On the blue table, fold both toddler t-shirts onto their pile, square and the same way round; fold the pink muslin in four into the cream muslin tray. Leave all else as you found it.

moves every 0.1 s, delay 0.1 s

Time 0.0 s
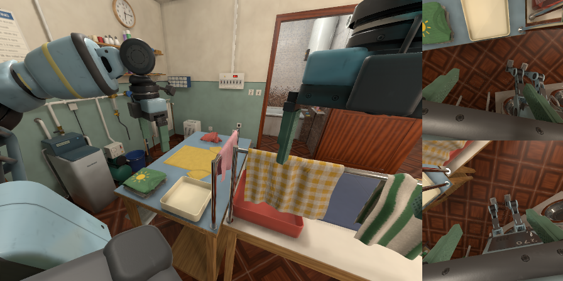C525 R538527282501600500572500430110e582503227 L459546344499600500572500430110e393513312 E545525

hold
E510502
E534506
E562511
E580514
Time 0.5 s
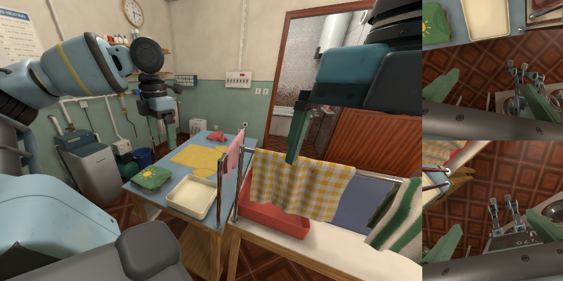C526 R544527278501600500564500423110e581502218 L472545348499600500564500423110e403512324 E551526

E576514
E552509
hold
hold
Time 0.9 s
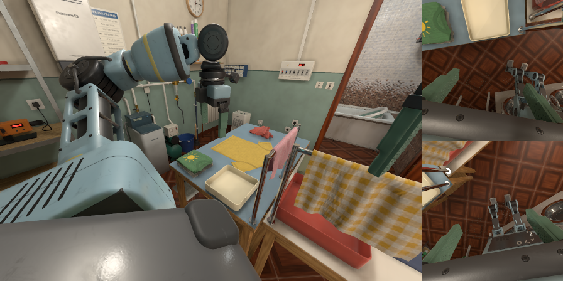C529 R556526265501600500541499409110e576501198 L504544352499600500541500409110e431511346 E566529

hold
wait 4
B500501500
B499503500
B498505500
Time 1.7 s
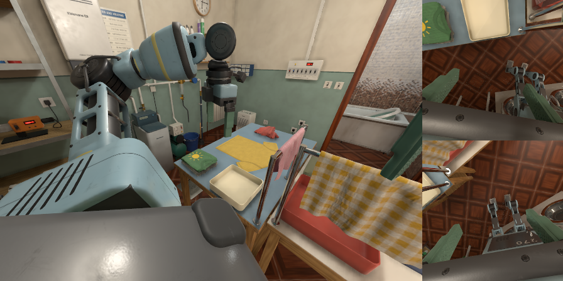C529 R556526265501600500540500408110e576501198 L506544352499600500540500408110e432511347 E567529

B497507499
B496509499
B495512499
B494514500
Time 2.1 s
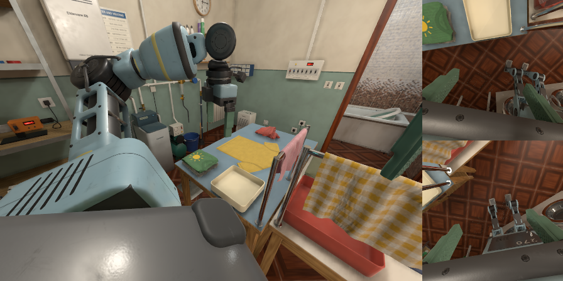C529 R556526265501600500540500408110e575501198 L506544352499600500540500408110e432511348 E567529

B494515499
B493517499
B492519499
B492521499
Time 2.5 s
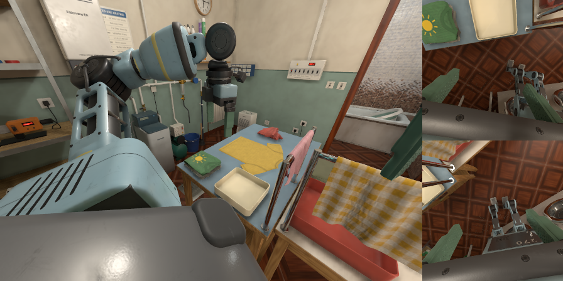C529 R556526265501600500540500408110e576501197 L506544352499600500540500408110e432511347 E567529

B491523499
B490525498
B489526498
B489528498
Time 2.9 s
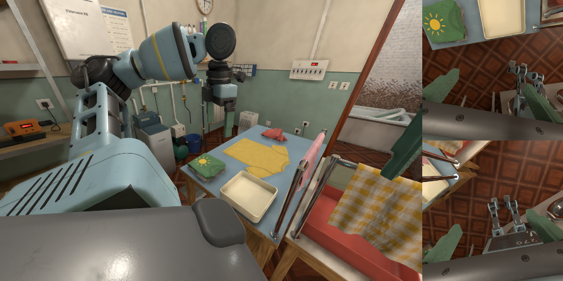C529 R556526265501600500540500408110e576501197 L506544352499600500540500409110e432511347 E567529

B488529499
B488531498
B487532498
B487534498
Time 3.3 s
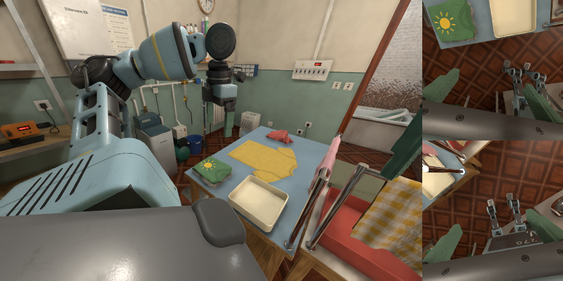C529 R556526265501600500540500408110e576501197 L506544352499600500540500409110e432511347 E567529

B486535498
B486536498
B485537498
B485537498
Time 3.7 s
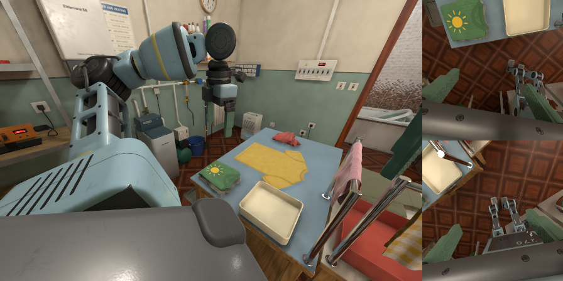C529 R556526265501600500540500408110e576501197 L506544352499600500540500409110e432511347 E567529

B484538498
B484539498
B484540497
B484541497
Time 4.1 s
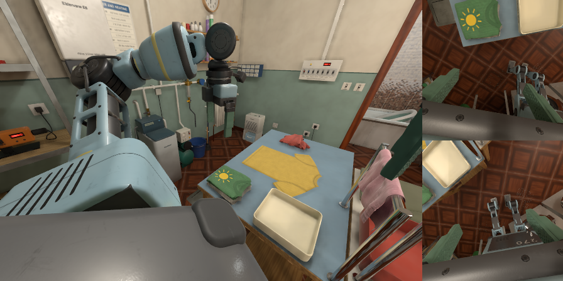C529 R556526265501600500540500408110e576501197 L506544352499600500540500409110e432511347 E567529

B484541498
B484541498
B483541497
B483541497
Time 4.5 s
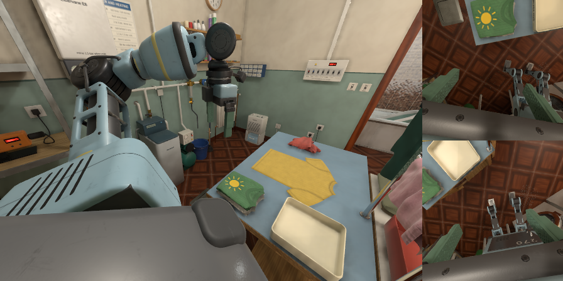C529 R556526265501600500540500408110e574501199 L506544352499600500540500408110e431511349 E567529

B483541498
B484541498
B484541498
B484541497
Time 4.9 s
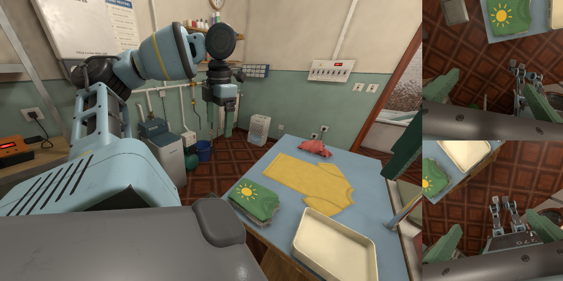C529 R556526265501600500540500408110e574501199 L506544352499600500540500408110e431511349 E567529

B484540497
B484539498
B484539498
B485538498
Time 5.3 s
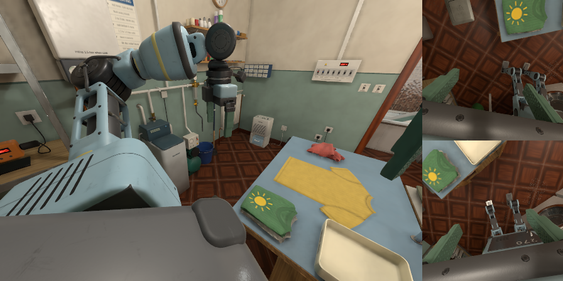C529 R556526265501600500540499408110e576501197 L506544352499600500540500408110e432511347 E567529

B485537498
B485536498
B486535498
B487534498
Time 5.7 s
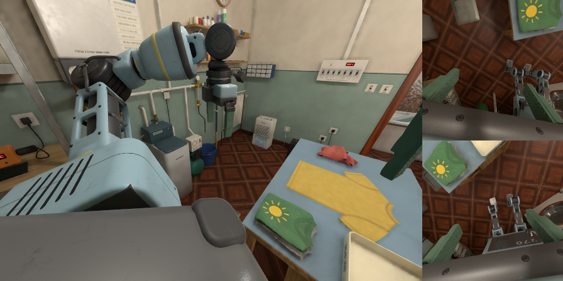C529 R556526265501600500540499408110e574501199 L506544352499600500540500408110e431511348 E567529

B487532498
B487531498
B488530498
B489528498
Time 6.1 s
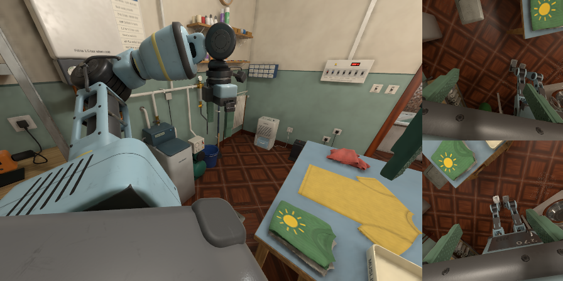C529 R556526265501600500540499408110e575501198 L506544352499600500540500408110e431511348 E567529

B490526498
B490525499
B490524499
B491522499
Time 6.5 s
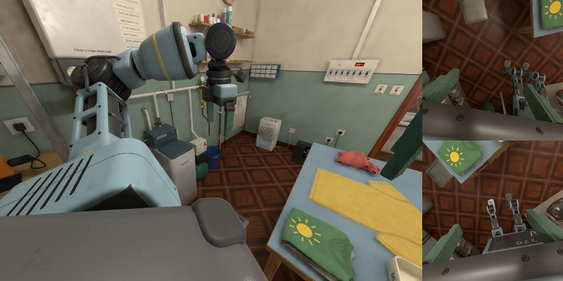C529 R556526265501600500540500408110e575501198 L506544352499600500540500409110e431511348 E567529

B492519499
B493517499
B494516499
B495514499
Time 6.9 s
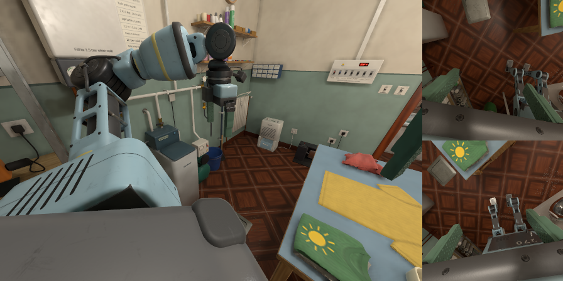C529 R556526265501600500540499408110e576501197 L506544352499600500540500408110e432511347 E567529

B495512499
B496510499
B497508500
B498505500
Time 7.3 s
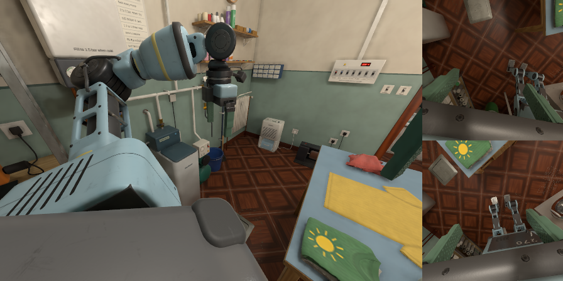C529 R556526265501600500540499408110e576501198 L506544352499600500540500408110e432511347 E567529

B499503500
hold
hold
hold
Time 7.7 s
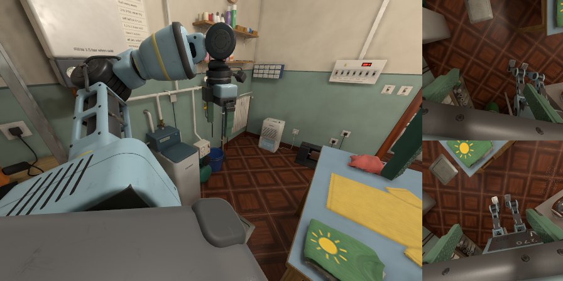C529 R556526265501600500540499408110e576501197 L506544352499600500540500408110e432511347 E567529

hold
B500502498
B500505496
B499507494
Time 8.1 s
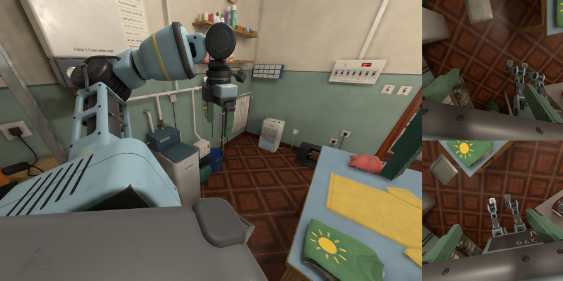C529 R556526265501600500540500408110e576501198 L506544352499600500540500408110e432511348 E567529

B499509492
B499511490
B500513487
B500514485
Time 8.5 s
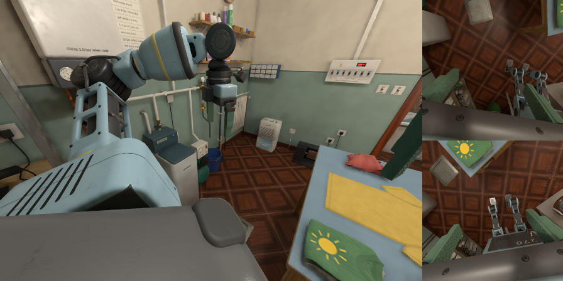C529 R556526265501600500540500408110e575501198 L506544352499600500540500408110e433511348 E567529

B499516484
B499519482
B499521480
B499523478
